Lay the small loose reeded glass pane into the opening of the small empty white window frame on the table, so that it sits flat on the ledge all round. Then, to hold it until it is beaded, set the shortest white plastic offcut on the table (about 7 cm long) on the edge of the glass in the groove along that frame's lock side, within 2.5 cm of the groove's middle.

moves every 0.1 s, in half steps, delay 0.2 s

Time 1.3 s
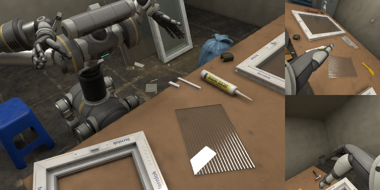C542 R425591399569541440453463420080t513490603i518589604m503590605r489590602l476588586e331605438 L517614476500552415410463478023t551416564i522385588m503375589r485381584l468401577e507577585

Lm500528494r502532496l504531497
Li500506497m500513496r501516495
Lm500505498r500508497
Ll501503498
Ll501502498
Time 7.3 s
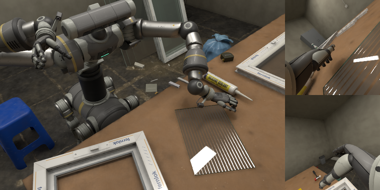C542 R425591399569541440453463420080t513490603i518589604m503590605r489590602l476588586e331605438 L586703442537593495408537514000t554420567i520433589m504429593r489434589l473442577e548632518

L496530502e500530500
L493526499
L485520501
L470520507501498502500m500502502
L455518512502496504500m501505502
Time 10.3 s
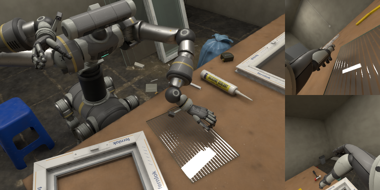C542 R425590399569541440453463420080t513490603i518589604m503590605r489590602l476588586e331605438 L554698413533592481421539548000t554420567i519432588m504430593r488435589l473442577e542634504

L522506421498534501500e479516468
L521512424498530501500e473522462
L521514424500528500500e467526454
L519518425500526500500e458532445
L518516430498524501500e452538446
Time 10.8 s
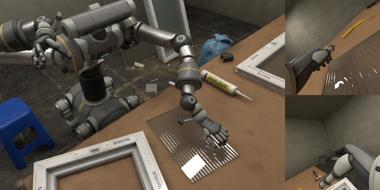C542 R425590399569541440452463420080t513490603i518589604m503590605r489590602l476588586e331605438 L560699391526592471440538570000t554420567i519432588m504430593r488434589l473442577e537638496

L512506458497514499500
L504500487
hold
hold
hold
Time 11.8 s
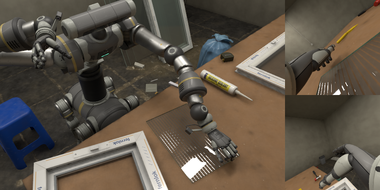C542 R425590399569541440452463420080t513490603i518589604m503590605r489590602l476588586e331605438 L565704378522592467450540577000t554420567i519432588m504430593r488434589l473442577e526646484

L501526497
L498522505
L495526516501498502500
L490526528503496501500
L485524544503494501500m500505502r501502500
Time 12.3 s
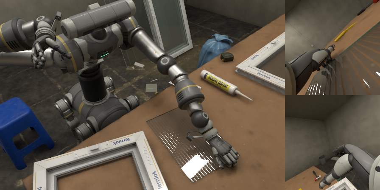C542 R425590399569541440452463420080t513490603i518589604m503590605r489590602l476588586e331605438 L566710376524590464451543576000t554420567i519432588m504426592r488433589l473442577e518656478

L480522558502494504500
L475522569502492504500i500503500r501506500
L473522573502490504500m500511500
L469520575503490505500i500504500m500512500r500507499
L469520575505490504500m500514499r500508499
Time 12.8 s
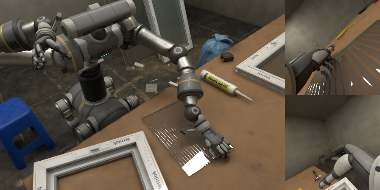C542 R425591399569541440453463420080t513490603i518589604m503590605r489590602l476588586e331605438 L561710388527590465448544573000t554420567i519430588m504421594r489430589l473442577e533651492

L469520575505490504500m500515499r500508499
L466522574503490505500i500503499m500516499r500508499e528498549
L465522575503492505500m499515499e523498544
L464522573505492504500m499515499e520502542
L464524573505490504500m499515499e516506539
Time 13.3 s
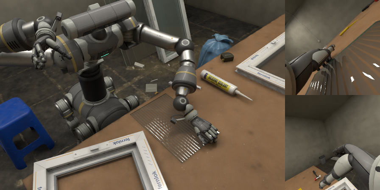C542 R425591399569541440453463420080t513490603i518589604m503590605r489590602l476588586e331605438 L554710406530589467442545568000t554420567i519433588m505426593r489434589l473442577e543650507

L464524569505490504500e512508536
L470524559503492505500m500513500e509508529
L478522543503494505500i500500501r500504499
L489510526i500499501m500513501r500503499
L499492512i500498501
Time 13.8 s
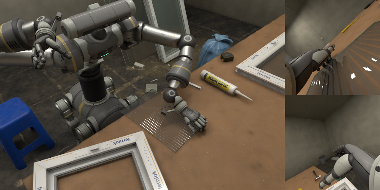C542 R425590399569541440453463420080t513490603i518589604m503590605r489590602l476588586e331605438 L546709421532589468437545564000t554420567i519434587m504430592r489436589l473442577e547649517

L510462515m500511501r500502500
L516438521i500499500r500501500e514458531
L511448517m501499500r500497501
Lm500492500r500496501
Lm500491500
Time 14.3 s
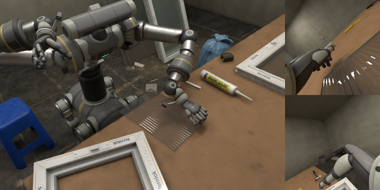C542 R425590399569541440453463420080t513490603i518589604m503590605r489590602l476588586e331605438 L547700426531590470436543564000t554420567i519433588m504442593r489438588l473442577e549644522

Lm500492500r500498500
Lm500494500
hold
L509484513499498498500
L525452534498494496500
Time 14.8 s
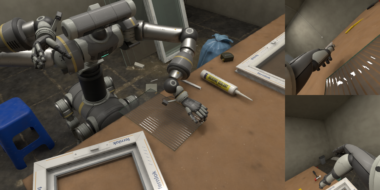C542 R425590399569541440452463420080t513490603i518589604m503590605r489590602l476588586e331605438 L547699426531590470436543564000t554420567i519433588m504431593r489434589l473442577e550643523

L536430551495492496500e512464562
L540428558495492494500e511464569
L546438562495492491500e508474575
L551454568495492491500e504486581
L555458575493490490500e499492589
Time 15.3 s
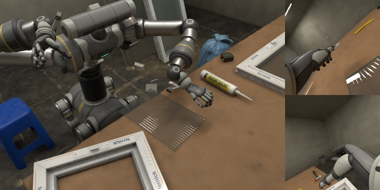C542 R425590399569541440453463420080t513490603i518589604m503590605r489590602l476588586e331605438 L555684437536588469435548559000t554420567i519433588m504429593r489434589l473442577e552636535

L556464581493490490500e494498591
L559468582493488490500e489500591
L561472583494488489500e484504590
L560470581494490488500e478506588
L559468582492490489500
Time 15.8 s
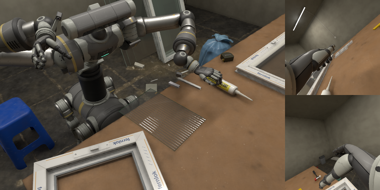C542 R425590399569541440453463420080t513490603i518589604m503590605r489590602l476588586e331605438 L571673459547582468434557549000t554420567i519433588m504429593r489434589l473442577e551634559

L559468582493488490500
L559468582493488490500
L559468582493488490500
L559470582493488490500
L560470581494490488500
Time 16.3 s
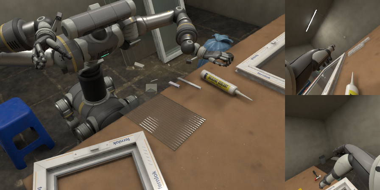C542 R425590399569541440453463420080t513490603i518589604m503590605r489590602l476588586e331605438 L587664481559574468436567538000t554420567i519433588m504429593r489434589l473442577e543637582

L560468581494490488500
L547476564494490492500
L522488529
hold
hold
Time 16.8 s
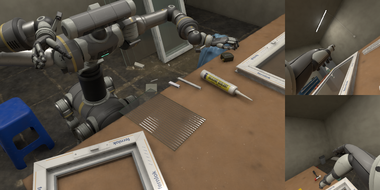C542 R425590399569541440453463420080t513490603i518589604m503590605r489590602l476588586e331605438 L602656501568567469439574528000t554420567i519433588m504429593r489434589l473442577e534639596

hold
L498500501
R500498500 L498498501
R497488504499500498500e496488509 L498486501499500498500e497490504
R493468508e489466522 L497464504e497468504
R490450512496500497500e485442532 L496446505497500499500e496452505
R492442511e486426539 L496440505497500499500e495450503
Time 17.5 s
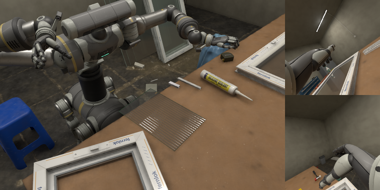C542 R425589399569540440452463420080t513490603i518589604m503590605r489590602l476588586e330604439 L602655501568566469440575528000t554420567i519433588m504429593r489434589l473442577e533639597

R497450504e490424537 L499448503e496456502
R501460497e493430531 L502460499e497462499
R501464497e495434525 L501464497e497466499
R500462500e497432524 L499464498e496468497
R502462499e498428526 L500466500e495472498
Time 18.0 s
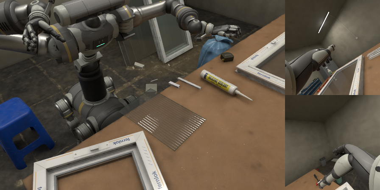C542 R423575401570539439452463421080t513490603i518589604m503590605r489590602l476588586e327586448 L601640502569565468440576526000t554420567i519433588m504429593r489434589l473442577e532627598

R504466495e501428524 L502468499e494476497
R507472492501500502500e505430518 L503476496503500501500e495484494
R508484489504500503500e508434511 L503488494504500503500e493490490
R508498489504500503500e509458504 L504504495504500503500e495506491
R505506493 L504510498e498512496
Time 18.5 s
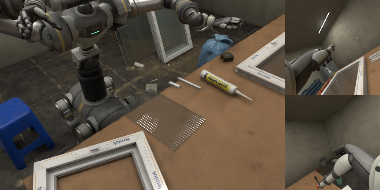C542 R424565400569539440452462421080t513490603i518589604m503590605r489590602l476588586e327566455 L601630502569565469440576527000t554420567i519433588m504429593r489434589l473442577e530620597

L503510496
hold
hold
hold
R502504499502500499500
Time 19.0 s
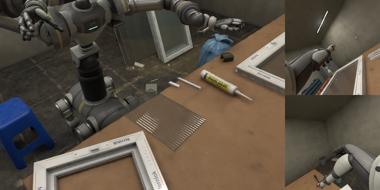C542 R426566398569541440453463420080t513490603i518589604m503590605r489590602l476588586e328561455 L602632501568567470439574528000t554420567i519433588m504429593r489434589l473442577e530621596

R503512494505498497500 L501502497
R500520491511494492500e493512495
R500532487518492484500e489520492
R502546483525490478500e486528487
R508560480532488474500e485538481
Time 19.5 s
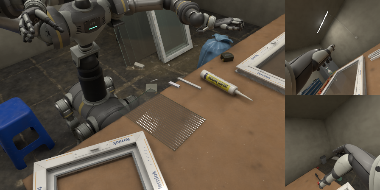C542 R426568398571542443453468418080t513490603i518589604m503590605r489590602l476588586e328563454 L602631501568567470439574528000t554420567i519433588m504429593r489434589l473442577e530621596

R510570481538486469500e484544479
R512580485544484463500e483554475
R518588491550482458500e482562473
R523594497558482452500e483570473
R530596505566482445500e487580471
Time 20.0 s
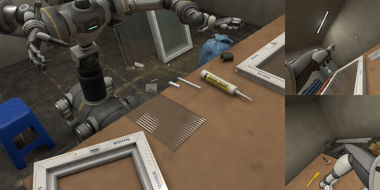C542 R428585394587535466461508408080t513490603i518589604m503590605r489590602l476588586e324573449 L602631501568567470439574528000t554420567i519433588m504429593r489434589l473442577e530621596

R537596515572484440500e490584472
R541594526578484437500e497588472
R544588536583484434500e502596474
R546582541588484431500
R551576546594486429500
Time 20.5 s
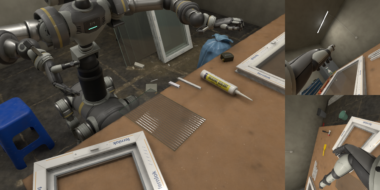C542 R438610398600496492497574433080t513490603i518589604m503590605r489590602l476588586e321595441 L602631501568567470439574528000t554420567i519433588m504429593r489434589l473442577e530621596

R551570550598488428500e526608480
R549564555602486431500e533606485
R547556559604486432500e539604489
R546558557607488433500e548604493
R545558556606488435500e555602498
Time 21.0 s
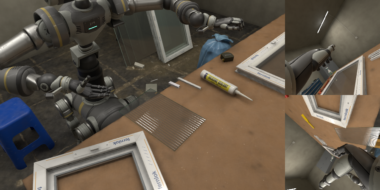C542 R450628410581446476558580515080t513490603i518589604m503590605r489590602l476588586e326625435 L602631501568567470439574528000t554420567i519433588m504429593r489434589l473442577e530621596

R541556562604488439500e562596502
R539560566602488445500e566590506
R540560567600488450500e571584510
R536562574598488454500e574578516
R533562580590490457500e575570519
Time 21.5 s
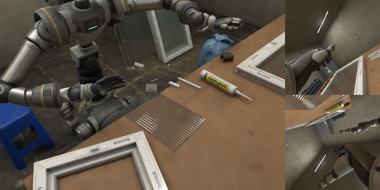C542 R461645425554456428577491563080t513490603i518589604m503590605r489590602l476588586e342652435 L602631501568567470439574528000t554420567i519433588m504429593r489434589l473442577e530621596

R529562582584492463500e576560521
R524560585578494468500e576552524
R520556586572496474500e572546526
R516550586566496479500e568540526
R510544583558496481500e562532524
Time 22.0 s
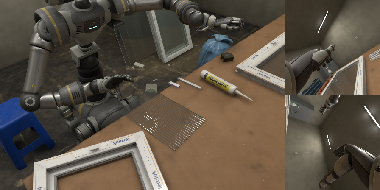C542 R469663446554506416555422530080t513490603i518589604m503590605r489590602l476588586e362670441 L602631501568567470439574528000t554420567i519433588m504429593r489434589l473442577e530621596

R505538579551498485500e558526524
R501534572544498488500e552522522
R498528564537498489500e547518521
R496522554530500493500e539514518
R496516545525500496500e533508516
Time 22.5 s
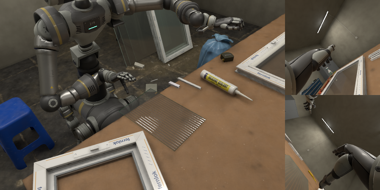C542 R472676469560538429540410485080t513490603i518589604m503590605r489590602l476588586e378678447 L602631501568567470439574528000t554420567i519433588m504429593r489434589l473442577e530621596

R494514537519500497500e524506512
R495510525512500496500e518504509
R498506513506500499500e509504504
Re504502503
hold
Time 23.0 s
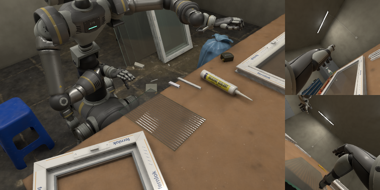C542 R471681481562549439536413466080t513490603i518589604m503590605r489590602l476588586e386681451 L602631501568567470439574528000t554420567i519433588m504429593r489434589l473442577e530621596

hold
hold
R500500500
R500498500 L502508499e501514497
R500496500e507516496 L501522497501500502500e501532497
Re512530494 L503534496e504544498
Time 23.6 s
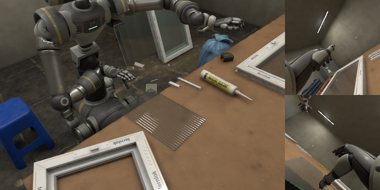C542 R471681481562550439536413465080t513490603i518589604m503590605r489590602l476588586e387681452 L602631501568567470439574528000t554420567i519433588m504429593r489434589l473442577e530621596

R502498499e515542494 L503536496501500502500e504546500
Re518548495 L502534499e505542502
Re519548497 L500530500e506536503
R500500500e517546498 L499526503e505530504
Re513538500 L499520503499500498500e503524505
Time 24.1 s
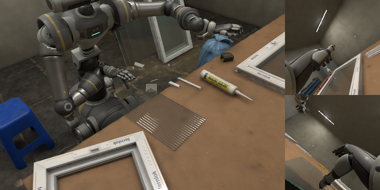C542 R471681481562550440536414465080t513490603i518589604m503590605r489590602l476588586e390690450 L602640500567568470438573529000t554420567i519433588m504429593r489434589l473442577e531631595

R500502500e509526500 Le502522504
Re504512500 L496496502499500498500e498524501
L497496504e497518499
Le496512502
R500500500
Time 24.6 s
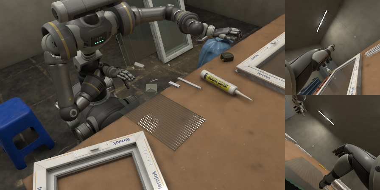C542 R471681481562550439536413465080t513490603i518589604m503590605r489590602l476588586e393698450 L602644501568567470439574528000t554420567i519433588m504429593r489434589l473442577e532638596

hold
R500504500t500501500i500499500m500499500r500499500l500499500
R500530500499500498500t500504501i500496501m500495500r500496500l500497502e471508513
R500564500497500495500t500507501i500493501m500492500r500492500l500495503e456510516
R498578501490500489500t500510501i500491501m500490500r500490500l500493504e468504508
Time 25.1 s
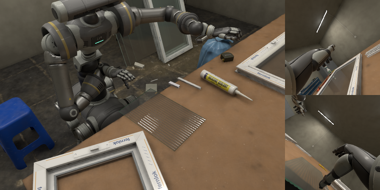C542 R471681481562550439536413465080t513490603i518589604m503590605r489590602l476588586e393698450 L602644501568567470439574528000t554420567i519433588m504429593r489434589l473442577e531640596

R498574501484500483500t500511500i500489500m500489500r500489500l501493503e485500501
R498568501481500481500t500511500i500489500m500489500r500489500l501492503e496502502
R498566501481500481500t500511500i500489500m500489500r500489500l500491502e496506513
R500544500486500487500t500511500i500489500m500489500r500489500l500491501e494506514
R499518503t500506500i500496500m500495500r500495500
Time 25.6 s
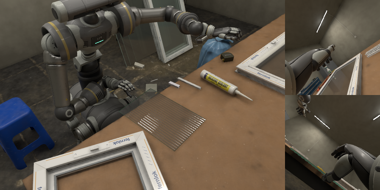C542 R470699481567535435525406475059t513503604i518575605m503575605r490576602l477578590e386700452 L602644501568567470439574528000t554420567i519433588m504429593r489434589l473442577e531640596

Rt500504500i500495500m500495500r500495500l500495500
Rt500499500i500499500m500499500l500496500
Rt500510499i500493499m500497499
R501500497t500501500i500498500m500498500r500498500l500498500
R516502483499500498500t500504500i500495500m500495500r500495500l500495500
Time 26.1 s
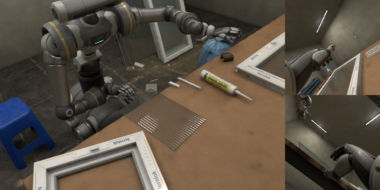C542 R470704481569527433520404481039t513513605i518565606m503565605r490565602l477567592e385701455 L602644501568567470439574528000t554420567i519433588m504429593r489434589l473442577e531640596

R534506466495500496500t500503500i500496500r500495500l500494500
R544508459495500494500i500495500m500495500r500495500
R542508460495500494500t500504500i500495500m500495500r500495500l500495500
R534506466495500496500t500504500i500496500m500495500r500495500l500495500
R524502476i500495500m500495500r500495500l500495500
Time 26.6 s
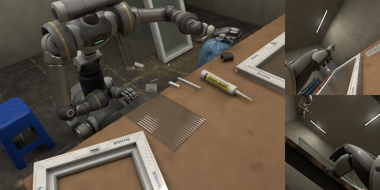C542 R477705475569524432517403483027t513519604i518558605m503560605r490559602l477561592e388700452 L602644501568567470439574528000t554420567i519433588m504429593r489434589l473442577e531640596

R513500486t500504500i500495500m500495500r500495500l500495500e513494491
R504500495t500504500i500495500m500495500r500495500l500495500
Rt500504500i500495500m500495500r500495500l500495500
Rt500504500m500495500r500495500l500495500
Rt500504500i500500499m500497500r500494500l500495500
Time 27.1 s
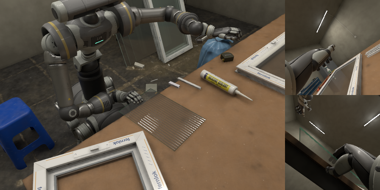C542 R482706470570521432515402485015t513524604i518551605m503552605r490552602l477553592e392698450 L602644501568567470439574528000t554420567i519433588m504429593r489434589l473442577e531640596

Rt500504500i500501499m500500499r500499500l500495500
Rt500505500m500501499r500500499l500495500
Rt500505500
Rt499505500i500501500l501500500
Rt499505500
